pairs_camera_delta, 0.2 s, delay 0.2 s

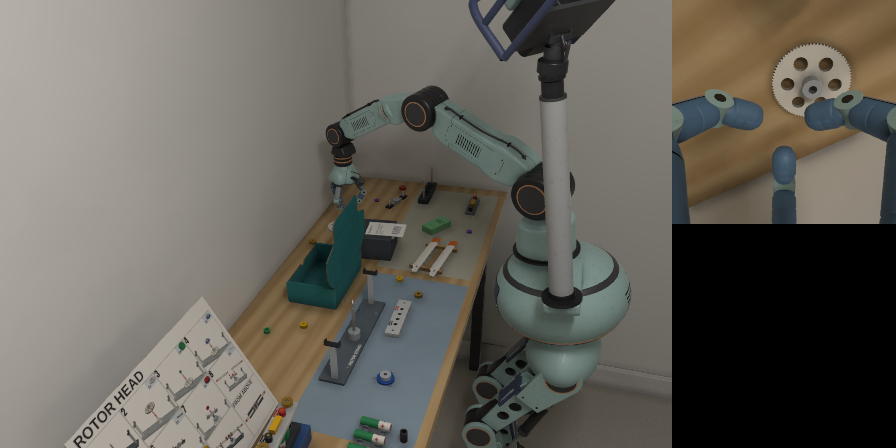R 31 -61 2111, 6 87 48, -99 10 -7, 33, tips 0 -24 133, 21 12 132, -21 12 133. Base. Camera 1040, -6 -87 -48

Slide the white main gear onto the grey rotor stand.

position x=-20 y=+19 z=-8 rotation rx=+0.1 ry=+0.7 rz=+0.3 grip=-1 thumb thumb_x=+0 thumb_y=+0 thumb_z=+0 index index_x=+0 index_y=+0 index_z=+0 middle middle_x=+1 middle_y=+0 middle_z=+0 | base forward=+0 left=+0 turn_left=+0.0
